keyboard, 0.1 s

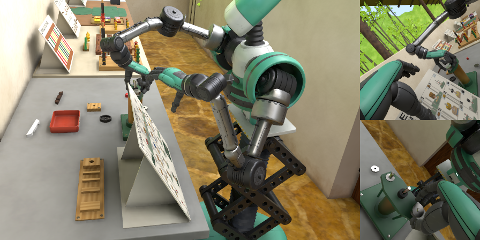R -129 522 1228, 1 100 -1, 82 0 57, 36, tips 15 21 124, 24 72 126, 6 72 125, -10 40 66, -22 39 59. L -19 419 981, -40 80 45, 53 60 -59, 96, tips 15 12 123, 21 -106 124, 4 -106 125, -13 -107 122, -28 -104 102. Base. Camera 1536, 3 46 89, 100 -7 0

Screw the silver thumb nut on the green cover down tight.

R> x1
